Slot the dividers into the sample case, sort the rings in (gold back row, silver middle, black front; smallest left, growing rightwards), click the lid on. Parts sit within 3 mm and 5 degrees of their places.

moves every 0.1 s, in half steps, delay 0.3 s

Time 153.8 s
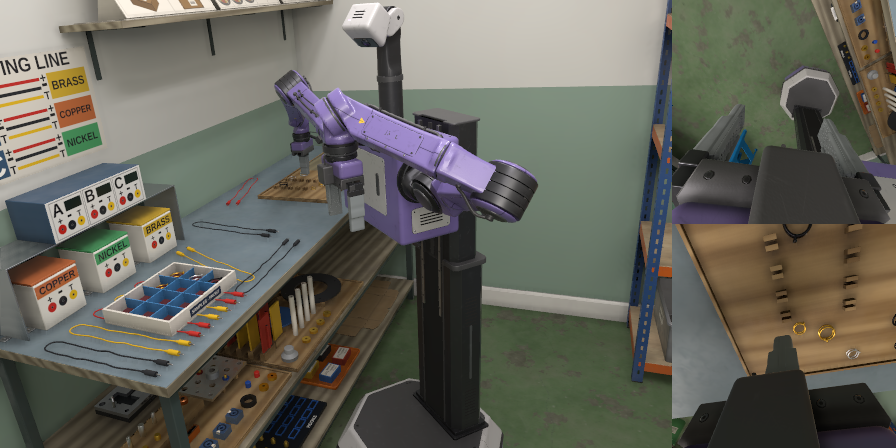C522 R458660782500600499540500592000e459568708 L496607513500600500460500591094e565585477

R512530522e505534516
hold
hold
hold
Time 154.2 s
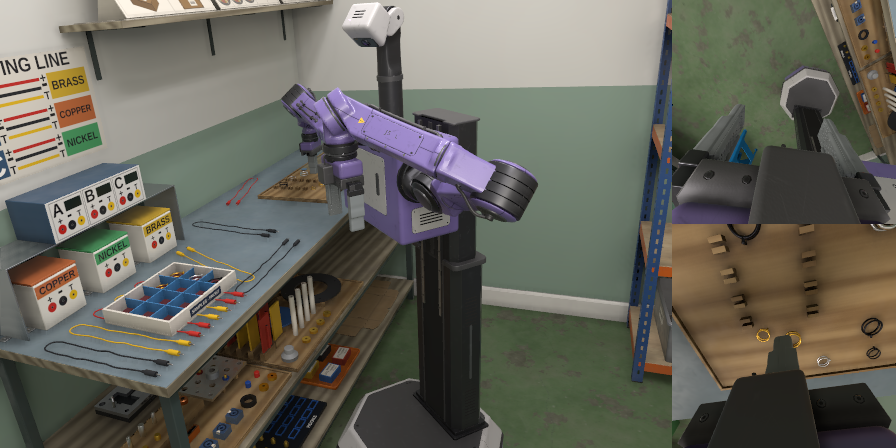C522 R465665794500600499539501592000e463579716 L496607513500600500459500591094e565584477

hold
hold
hold
hold
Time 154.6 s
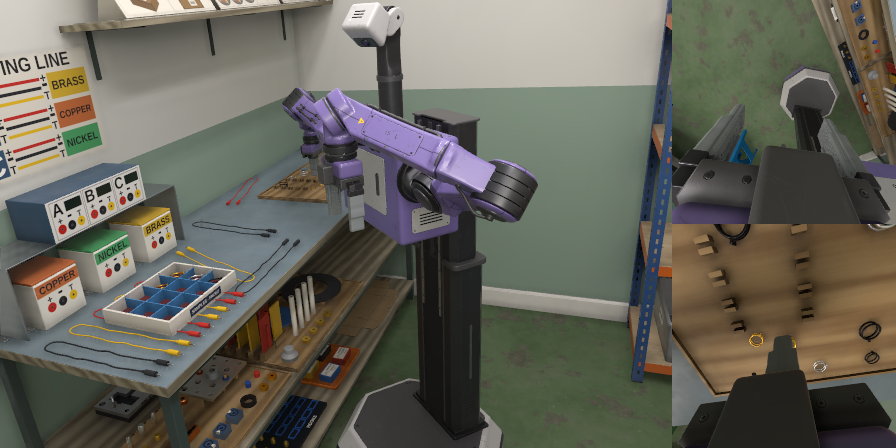C522 R465667795500600500539500592000e463582717 L496607513500600500459500591094e565584477

R501500498
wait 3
R507506498500500500540
R514510494500500500540
R521516492500500500540
R526520491500500500540
R526530491500500500540
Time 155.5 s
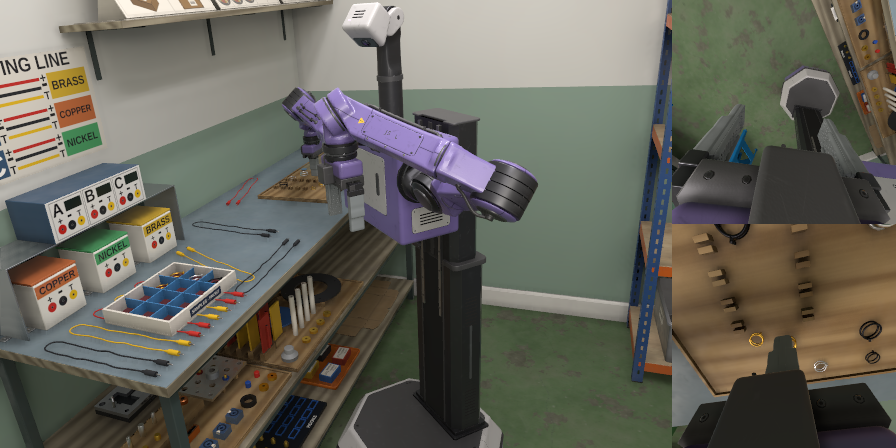C522 R466667795500600500539500592000e463582717 L496607513500600500459500591094e565584477

R521538492500500500526
R514540496
R507534498
R502522501
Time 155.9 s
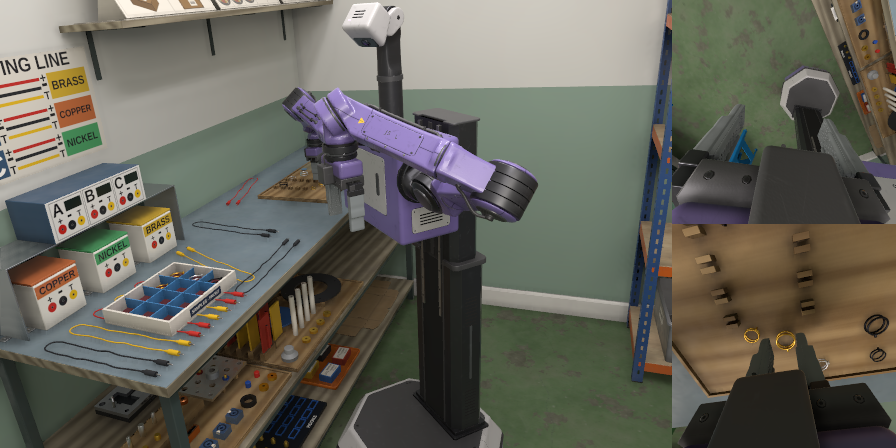C522 R469670794500600500539500592030e463582717 L496607513500600500459500591094e565584477

hold
hold
hold
hold
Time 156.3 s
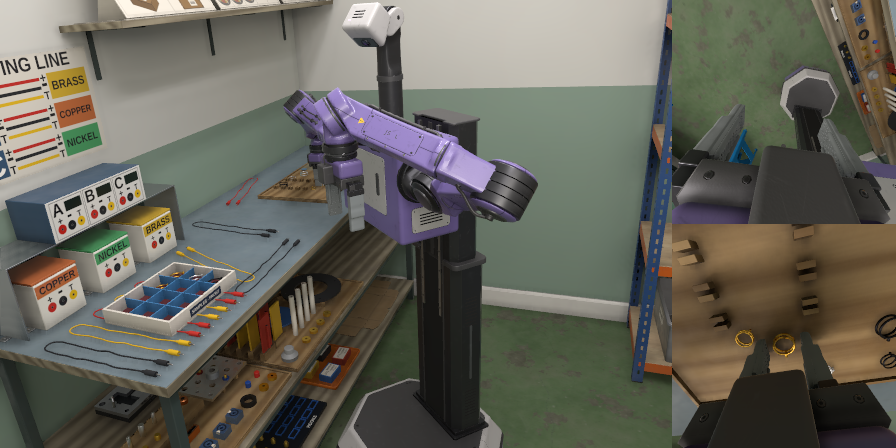C522 R471676793500600500539500592041e463584718 L496607513500600500459500591094e565584477

R500500500500500500460
hold
hold
hold
R501498498
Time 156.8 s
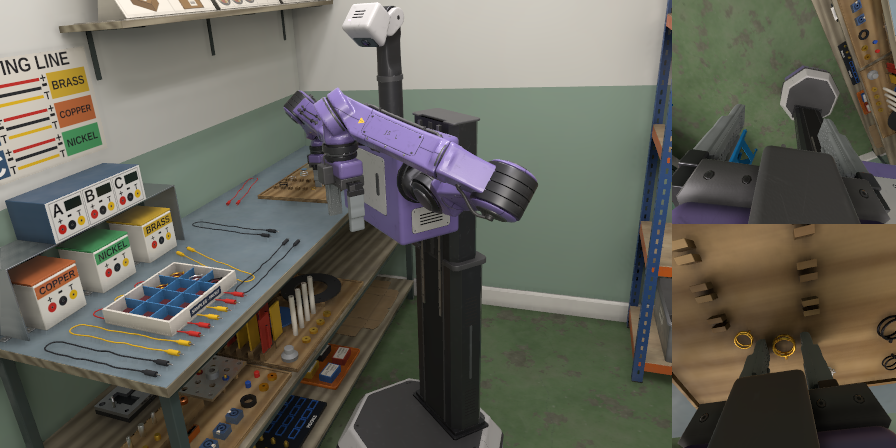C522 R471677793500600500539500592030e464584719 L496607513500600500459500591094e565584477

R501496498
R500486500
R500470500
R499452498
R495436494
R488428484
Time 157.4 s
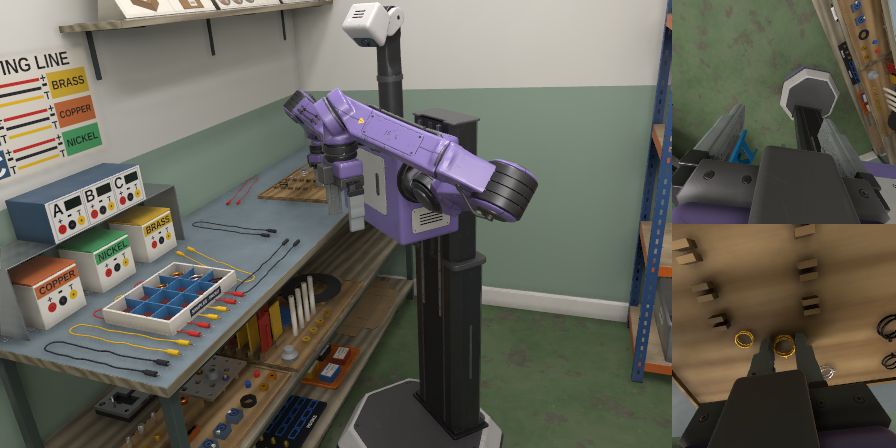C522 R471676793500600500539500592029e463584718 L496607513500600500459500591094e565584477

R480432469
R471446458
R467464450
R467478450
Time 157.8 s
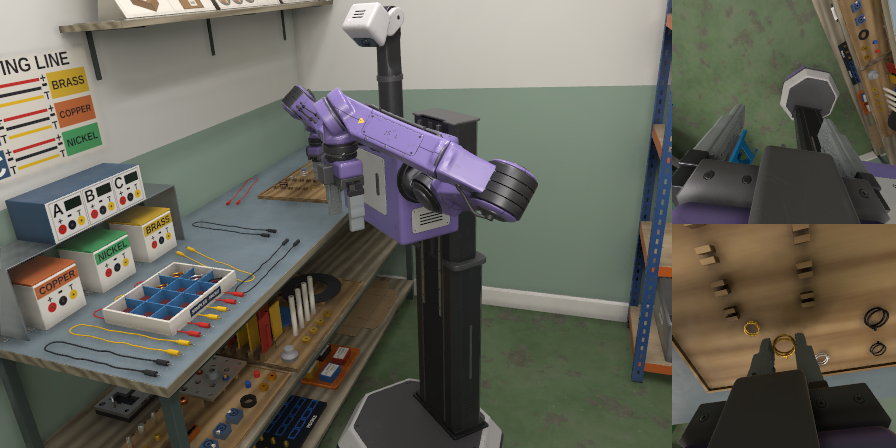C522 R471669793500600500539500592029e462579716 L496607513500600500459500591094e565584477

R470490455
R477496466
hold
hold
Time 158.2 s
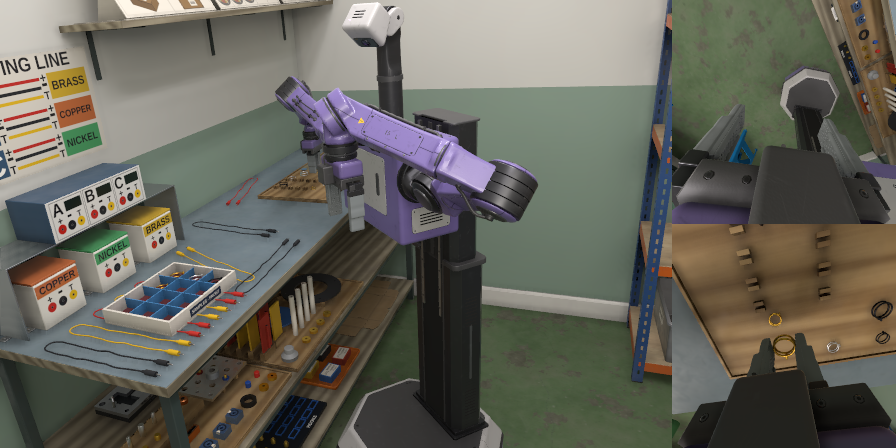C522 R465660785500600500539500592029e458571709 L496607513500600500459500591094e565584477

R499500498
hold
hold
B500500501
